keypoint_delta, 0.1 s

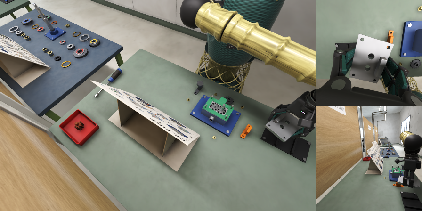R 438 556 236, 0 100 -2, -56 2 83, 80. Base. Camera 674, -7 85 52, 100 8 0

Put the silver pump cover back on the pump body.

R455488521473501501525498505 B500500500
